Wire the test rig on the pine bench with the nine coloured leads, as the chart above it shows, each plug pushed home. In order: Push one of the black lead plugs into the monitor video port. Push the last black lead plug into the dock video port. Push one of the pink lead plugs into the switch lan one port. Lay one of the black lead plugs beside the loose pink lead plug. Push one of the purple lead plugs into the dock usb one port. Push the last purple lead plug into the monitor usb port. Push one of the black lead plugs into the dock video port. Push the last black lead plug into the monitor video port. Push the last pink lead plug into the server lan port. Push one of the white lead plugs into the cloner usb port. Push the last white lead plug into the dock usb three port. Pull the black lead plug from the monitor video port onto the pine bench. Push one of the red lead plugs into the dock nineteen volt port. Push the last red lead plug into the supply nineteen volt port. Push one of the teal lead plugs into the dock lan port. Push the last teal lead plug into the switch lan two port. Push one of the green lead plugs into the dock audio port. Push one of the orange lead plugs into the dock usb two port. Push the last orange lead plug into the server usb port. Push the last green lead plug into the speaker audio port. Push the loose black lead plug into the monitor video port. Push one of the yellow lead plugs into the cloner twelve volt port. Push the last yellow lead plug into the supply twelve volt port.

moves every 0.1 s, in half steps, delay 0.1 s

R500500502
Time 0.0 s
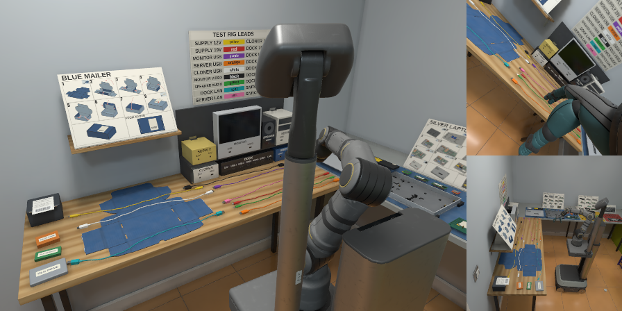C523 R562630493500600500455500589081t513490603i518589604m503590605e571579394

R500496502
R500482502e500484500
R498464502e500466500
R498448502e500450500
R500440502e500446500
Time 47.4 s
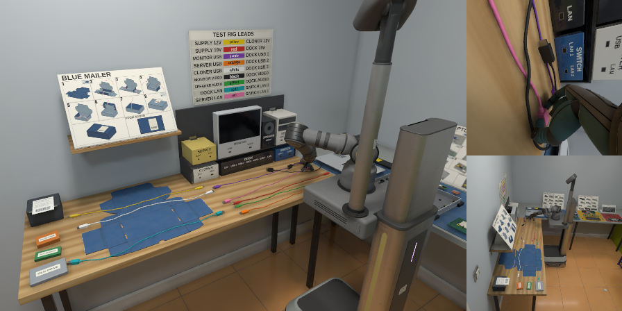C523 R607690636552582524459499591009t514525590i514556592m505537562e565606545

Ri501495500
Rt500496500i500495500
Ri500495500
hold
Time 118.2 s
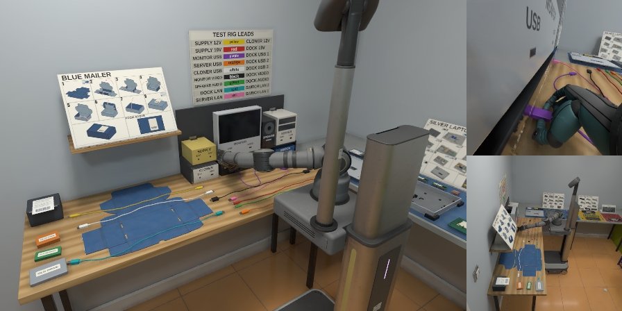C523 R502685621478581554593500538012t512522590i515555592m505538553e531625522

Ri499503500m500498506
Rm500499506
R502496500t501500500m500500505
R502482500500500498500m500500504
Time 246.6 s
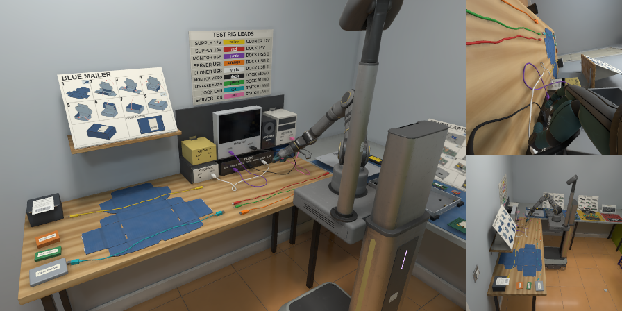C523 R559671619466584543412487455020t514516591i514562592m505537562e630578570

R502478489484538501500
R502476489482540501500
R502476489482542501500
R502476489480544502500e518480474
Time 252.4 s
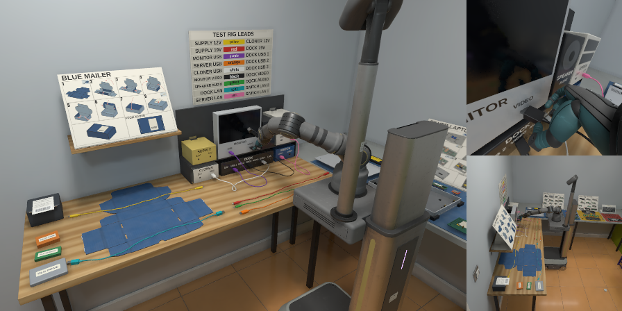C523 R529659634453582533557500582021t514516591i514562592m505537562e555591526

hold
R498504502
hold
Rt500503500i500497500
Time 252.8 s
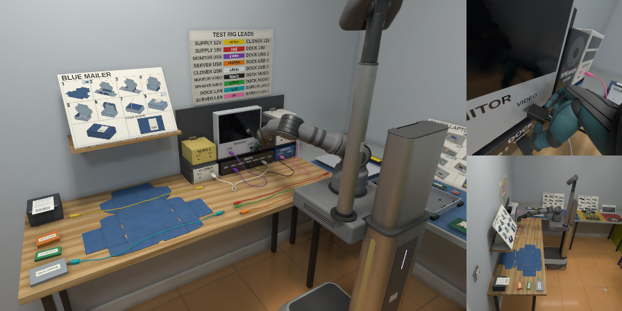C523 R529660634453582533557500582021t514516591i514562592m505537562e555592526

Rt501505500i501494500
hold
Ri501494500
Rt500497500i501494500
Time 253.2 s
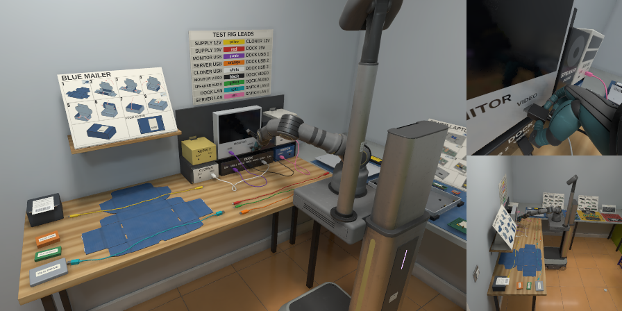C523 R529660634453582533557500582014t514520591i514556592m505537563e555592526

Ri500494500
Ri500494500
Ri501494500
Rt500501500i501498499
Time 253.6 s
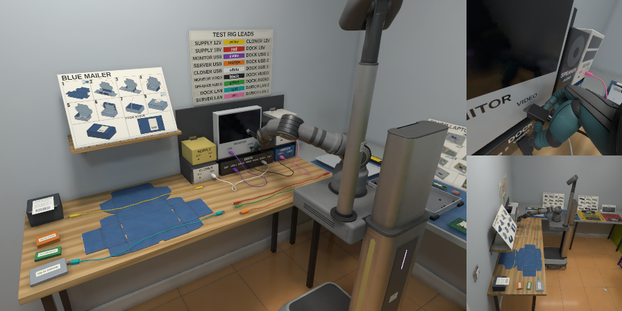C523 R529660634453582533557500582014t514517591i515550593m505537562e555592526

Rt500506498i501496496m500500498
Rt501512497i502492494m500500497
Rt501514495i502488492
Rm500500497
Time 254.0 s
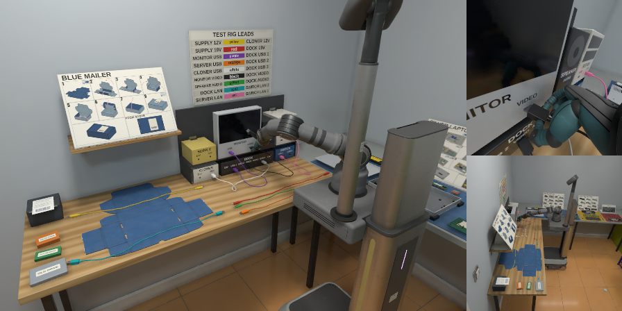C523 R529660634453582533557500582009t514522591i517550592m505537560e555592526

Rt501512495i502484491m500500497
Ri501484491
Rm500500497
hold
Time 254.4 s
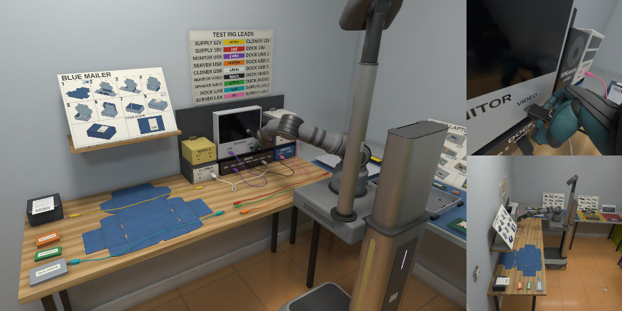C523 R529660634453582533557500582009t514523591i515551593m505537556e555592526

hold
Rm500500498
R504500501t502514493i504482488m500500498
R506500499i504481487
R509500496t502514492m500501498
R513500494
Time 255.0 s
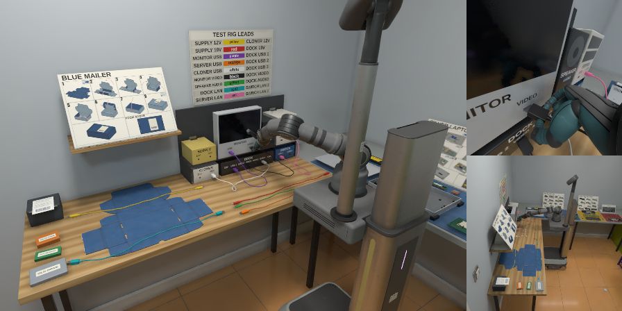C523 R529660634453582533557500582009t514523591i515551593m505537554e555591526

R513498492i504482488
R513498492
R516498489
R525500483
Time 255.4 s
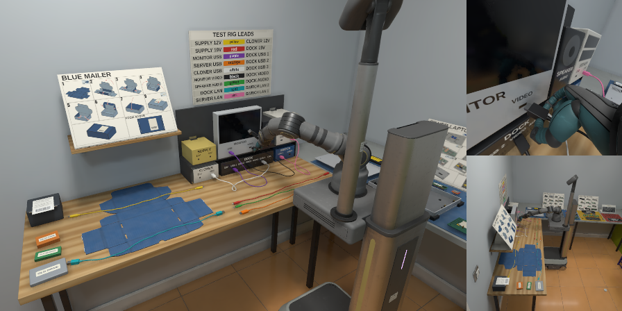C523 R531660632453582533557500582009t515523591i515551593m505538552e556589525

R533500478
R536500475
R534500476
R529498481
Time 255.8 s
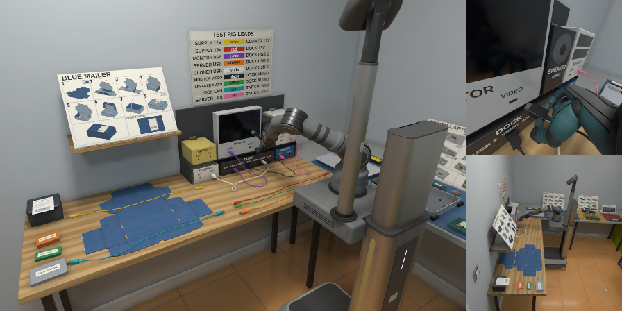C523 R536660628452582533557500582009t515523591i515551593m505538552e559583524

R522500486
hold
hold
hold
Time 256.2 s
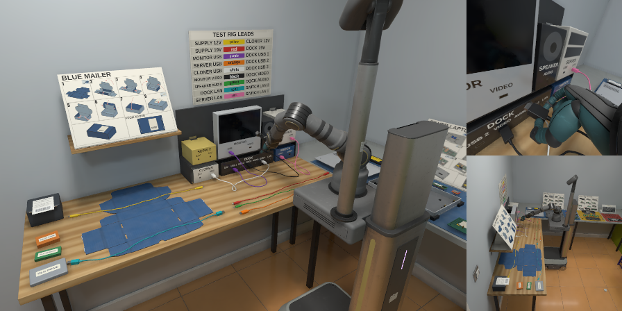C523 R540660626453582533557500582009t515523591i515551593m505538552e560580523

hold
R503504493500492500500
R501508486500486500500t499513493i504483489
R501516469498478500500
R498522456498472500500
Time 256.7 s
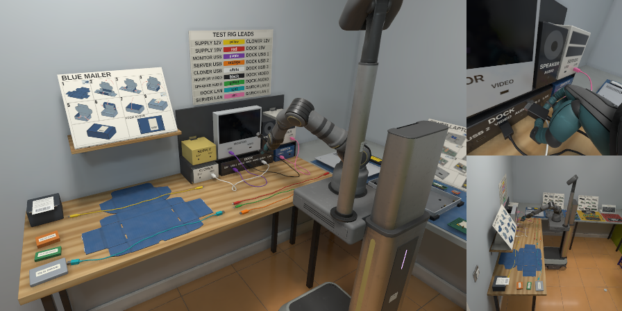C523 R540662623451582530552500586009t515523591i515551593m505538552e564575527

R496528442500464500500t500512494i504483490
R494532434500458500500
R494534430500454500500
R493534428498452500500
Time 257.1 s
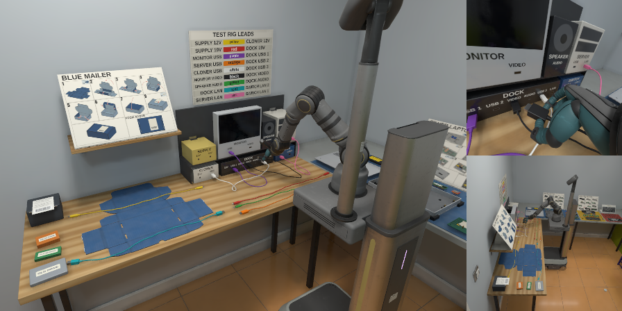C523 R539667612446582518530499595009t514523591i515551593m505538552e575567536

R493534428498452500500
R493536428498452500500
R495538428498454500500
R495538428498454500500
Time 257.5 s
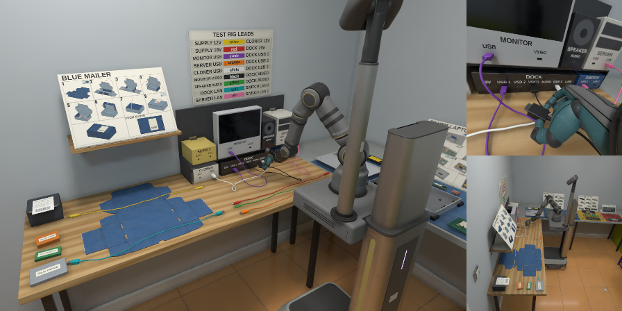C523 R537673599443582502502499600009t514523591i515551593m505538552e580566542

R495538428498454500500e496514521
R495536428498454500500e491518518
R495538428498454500500
R494536432498456500500
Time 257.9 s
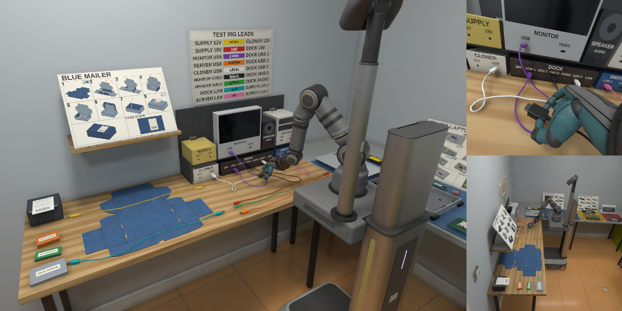C523 R536680585445582485474500597009t514523591i515551593m505538552e579568546

R496534442500462500500
R496530454500468500500
R499528470500478500500t500511494i504484490
R499528482498486500500
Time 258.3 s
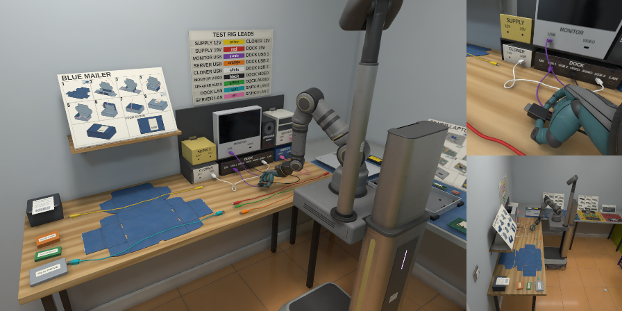C523 R535686575449582475455500589009t514523591i515551593m505538552e576573549

R499528492
R500526498t500508496i503488493
Rt500503499i501495498
R502506500t500499500i499500500
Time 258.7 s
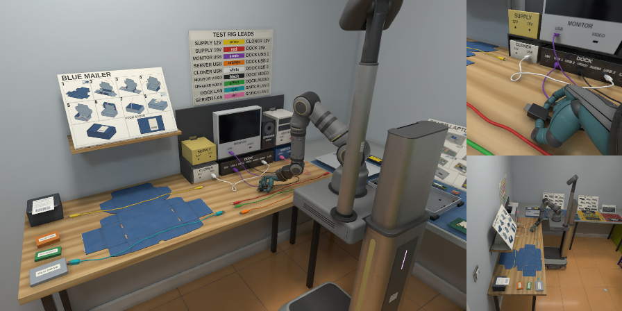C523 R535690574450582473452500588009t513523591i518551593m505538552e574577551

Ri498501500
Rt500497500i499501500
R500500502t500497500i500502499
Rt499494500i498507498m500500502
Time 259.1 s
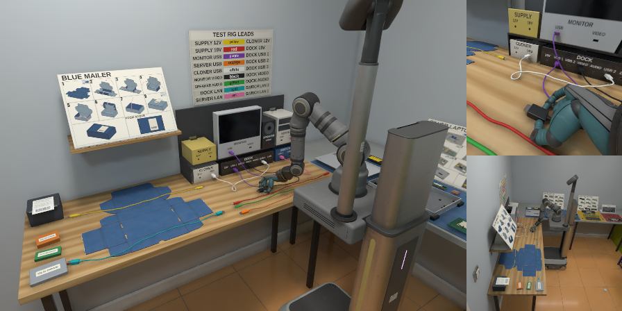C523 R535690574450582473453500588013t514520592i515553594m505538552e574577551

Rt499491500i498511498m500499505
Rt500494500i499508499
Rt500498499m500500505
Rm500500505
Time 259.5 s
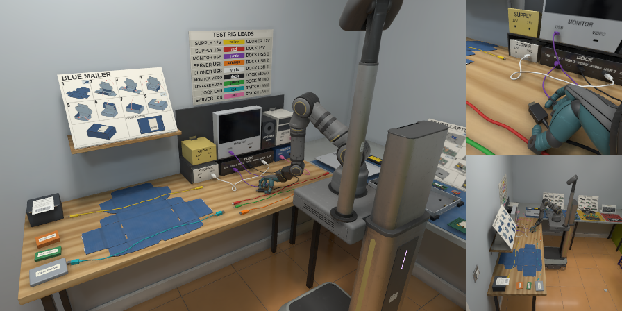C523 R535690574450582473453500588024t513513592i514563592m505537557e574577551

Rt500502499
Rt500503500m500499503
Rt500503500
hold
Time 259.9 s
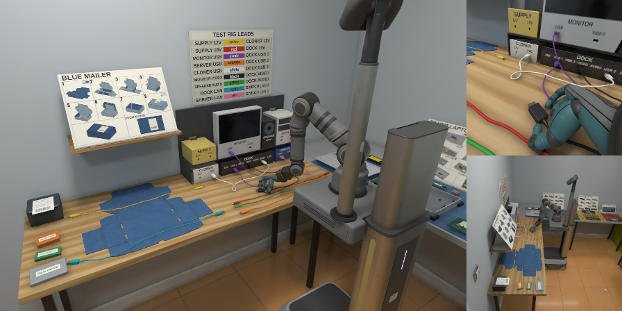C523 R535690574450582473453500588021t513516591i514563592m505536562e574577551

hold
hold
R502484502
R502466502
R504440499
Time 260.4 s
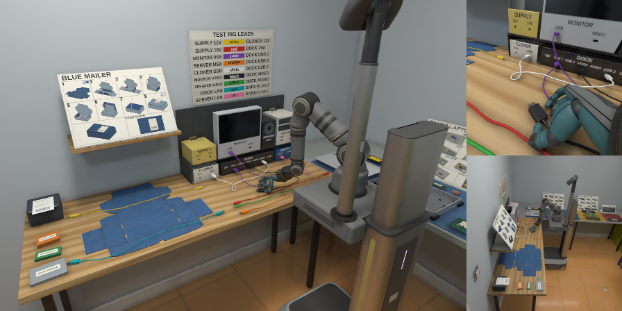C523 R535688574450582473453500588020t513516591i514563592m505536562e575575550

R506420497
R507406495
R509406492500498500500
R507424493
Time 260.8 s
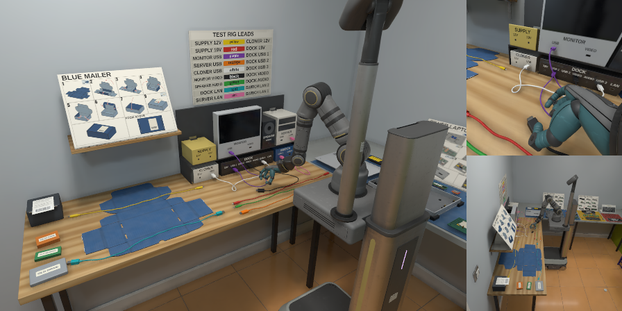C523 R536673573450582473453500588020t513517591i514563592m505536562e586562543

R505446493
R504472497
R502488500
hold
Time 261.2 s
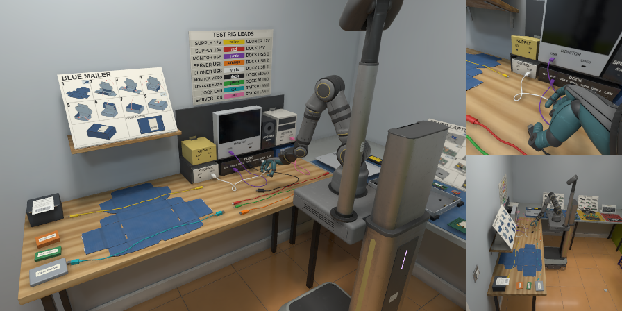C523 R537666572450582473452500588020t513517591i514563592m505536562e592557538

hold
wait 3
B500502500
B500507500
B500516500
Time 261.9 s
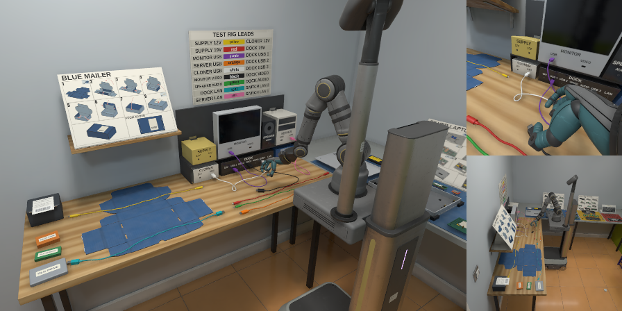C523 R537666572450582472452500588020t513517591i514563592m505536562e591557538

B500526500
B500535500
B500543500
B500551499
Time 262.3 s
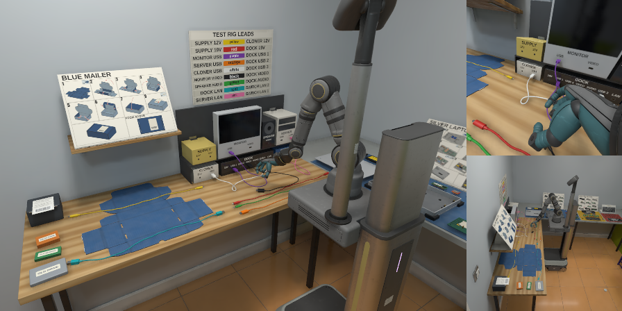C523 R527666567450582472452500588020t513517591i514563592m505536562e580557532

B500558499
B500564500
B500568500
B500572500
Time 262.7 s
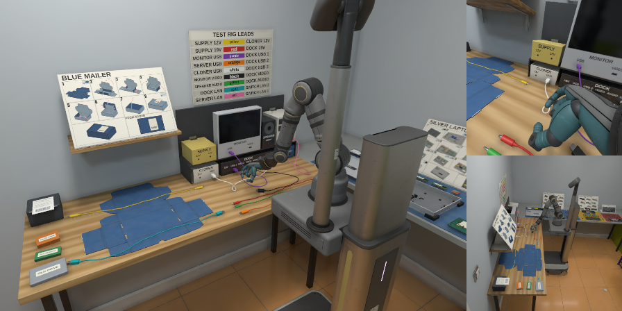C523 R507666555450582472452500588020t513517591i514563592m505536562e559557519

B500575499
B500577499
B500577499
B500576500
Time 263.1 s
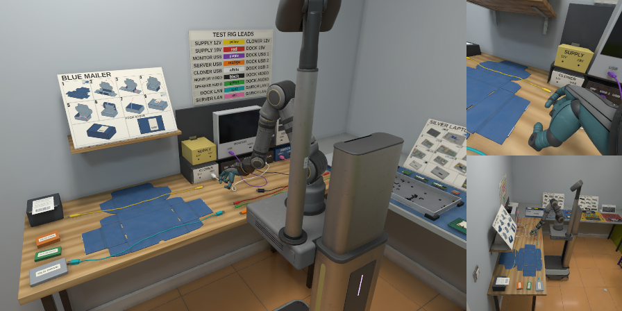C523 R481666540450582473452500588020t513517591i514563592m505536562e533557504

B499574500
B499571500
B500566499
B500561499
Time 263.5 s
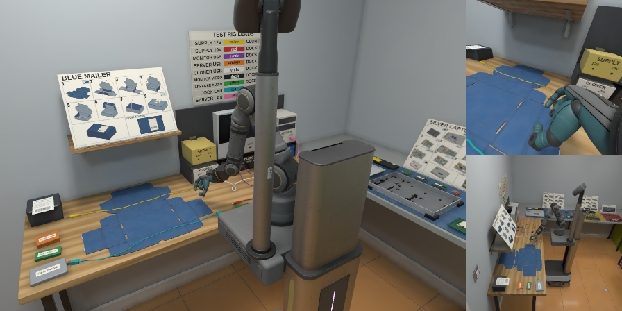C523 R456666525450582473452500588020t513517591i514563592m505536562e508557490

B500555500
B500548500
B500540500
B500532500
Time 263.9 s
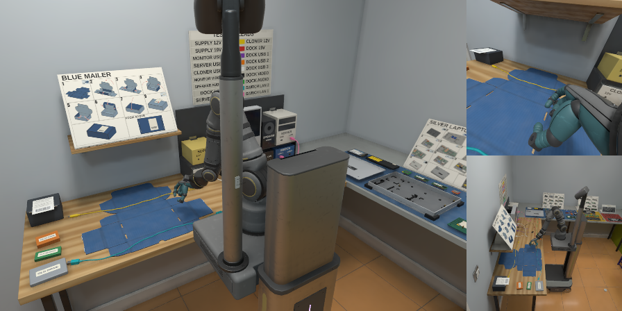C523 R437666515450582473452500588020t513517591i514563592m505536562e491557480

B500523500
B500513500
hold
hold
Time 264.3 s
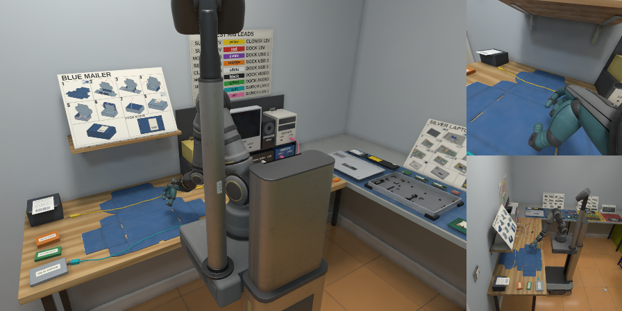C523 R430666511450582473452500588020t513517591i514563592m505536562e485557477

hold
hold
R504504513t500498500i500502500
R512510530t499492501i499507500
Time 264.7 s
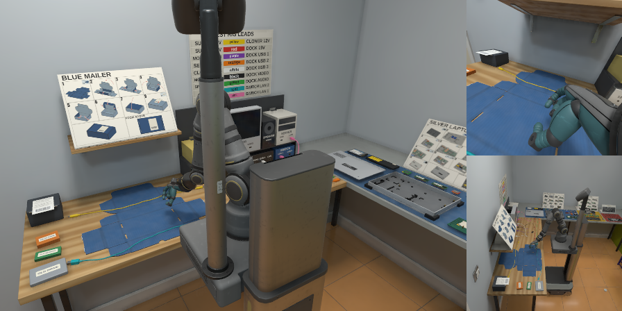C523 R430666511450582473452500588020t513517591i514563592m505536562e485558477

R524516557t499487506i499513506
R538518575t499485510i499514510
R558512587500498500500
R577504592
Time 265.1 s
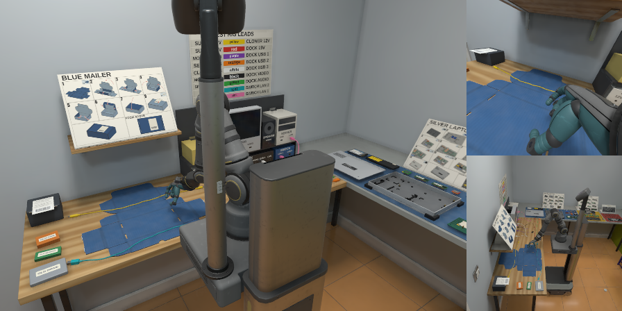C523 R435669521450582473452500588041t512503599i512577600m505536562e485561485

R591498589
R599496586
R605496577500498500500e527516538
R610496568e525518538
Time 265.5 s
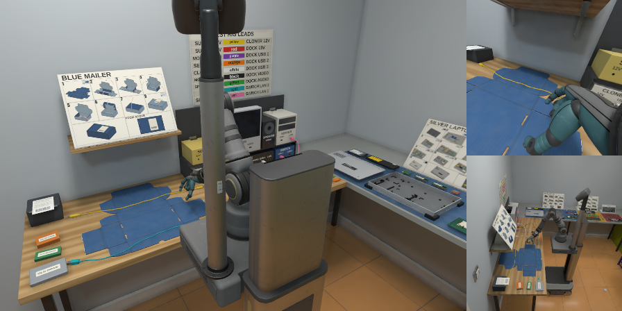C523 R450669536450582472451500587045t512500601i512579602m505536562e491563492

R615498555
R620500546
R624504533500498500500
R626504524
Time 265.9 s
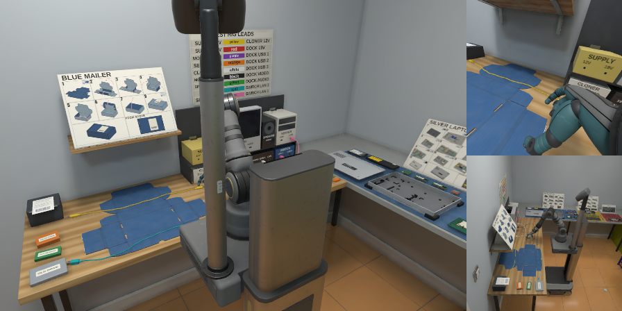C523 R471669546450582472451500587045t512500601i512579602m505536562e496567499

R627506516
R626508514
R620524511
R609540509500498500500
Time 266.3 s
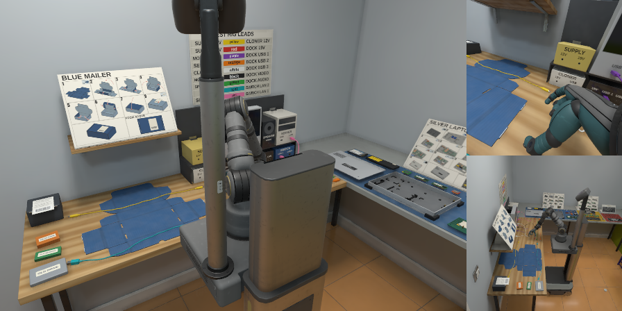C523 R493670549450582471450500586045t512499601i512579602m505536562e504572505

R587556507
R562562505
R533554502
R514540500
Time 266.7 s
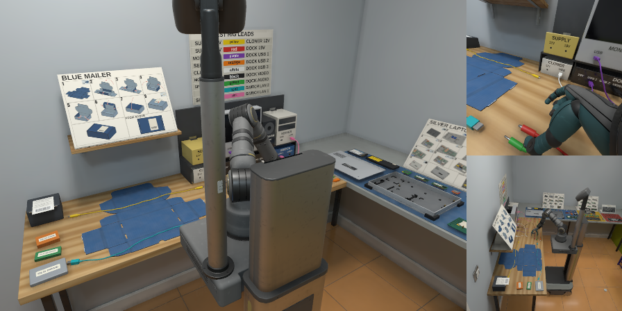C523 R508679550451582471449500586045t512499601i512579602m505536562e511582513

R502522500
R500512500
hold
hold
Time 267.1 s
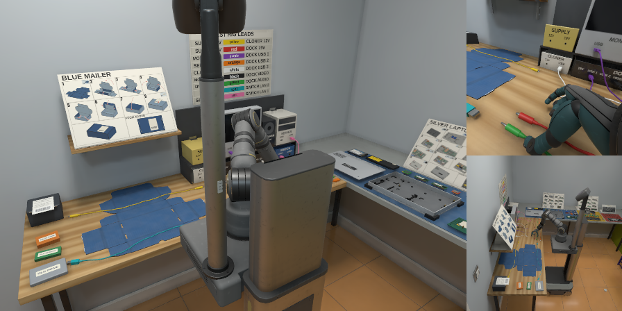C523 R509684550451582471449500586045t512499601i512579602m505536562e511584514

hold
hold
hold
R498498500
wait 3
R487504504
R473508509
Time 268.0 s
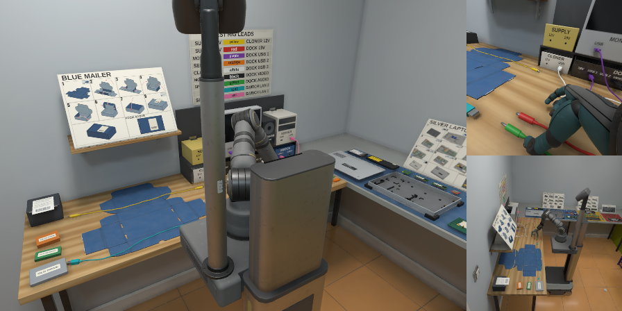C523 R509684550451582471449500586045t512499601i512579602m505536562e511584514

R462516513498502500500
R462520515
R473522511
R487522506t500502498i500497497
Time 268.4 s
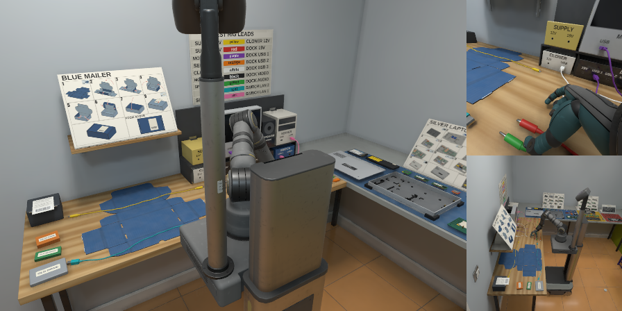C523 R503687552450582471450501586045t512499601i512579602m505536562e509586515

R494516501t500504500i500496500
R498510500t501510500i501491500m500500498
R496508501t499504496i500497496m500500501
R492510503t499506499i500495500m500501500
